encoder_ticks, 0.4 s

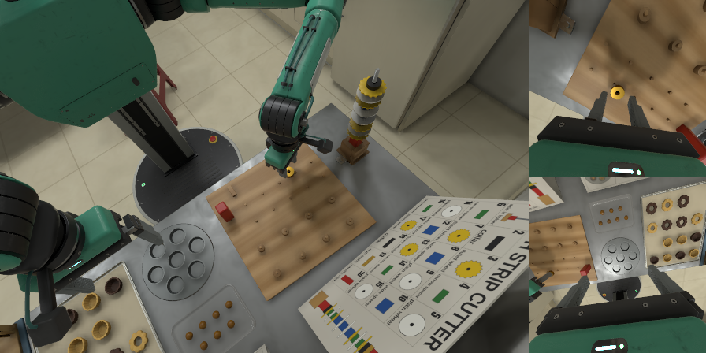R joints 106 27 -88 89 -76 99 -116, 603 -92 1047, 0 0 -100, 0 -100 0, 110. L joints 80 56 -88 113 82 -86 -100, 528 272 813, 0 0 -100, 39 -92 0, 40. Torso joints 530. Camera 816 95 1457, -42 15 -90, 57 81 -13
3257,2352,1045,3064,1188,3177,729,110,2958,2684,1048,3333,2983,1065,912,40,530

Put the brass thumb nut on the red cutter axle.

3257,2352,1045,3065,1188,3177,729,110,2934,2681,1038,3327,2960,1087,912,40,530
